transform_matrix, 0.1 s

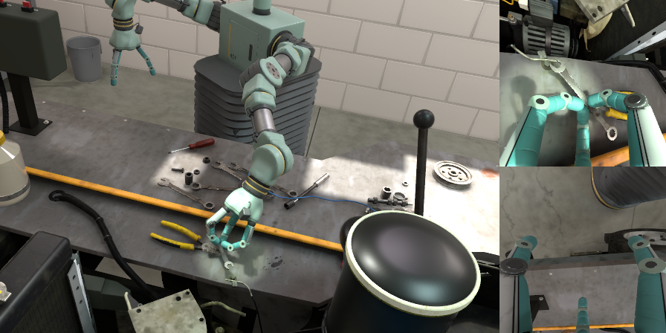R 508 -106 123, 0 0 -100, 0 100 0, 142, tips 0 -82 147, 71 41 147, -71 41 147. L 667 606 9, 61 2 -79, 75 -35 57, 4, tips 0 16 133, 6 -4 132, -7 -3 132. Camera 1146 1161 796, -56 -57 -60, -75 65 9
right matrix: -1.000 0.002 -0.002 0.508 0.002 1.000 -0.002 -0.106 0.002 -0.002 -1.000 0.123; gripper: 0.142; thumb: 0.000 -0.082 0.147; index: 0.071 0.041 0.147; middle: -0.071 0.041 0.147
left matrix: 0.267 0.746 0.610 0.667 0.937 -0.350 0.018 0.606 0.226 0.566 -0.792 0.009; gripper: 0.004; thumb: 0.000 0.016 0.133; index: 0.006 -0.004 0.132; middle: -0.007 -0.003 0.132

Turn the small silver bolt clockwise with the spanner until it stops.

right matrix: -1.000 0.002 -0.002 0.508 0.002 1.000 -0.002 -0.106 0.002 -0.002 -1.000 0.122
left matrix: 0.264 0.739 0.619 0.674 0.924 -0.378 0.057 0.635 0.276 0.557 -0.783 0.005; gripper: 0.000; thumb: 0.000 0.012 0.131; index: 0.002 -0.001 0.130; middle: -0.003 -0.002 0.129
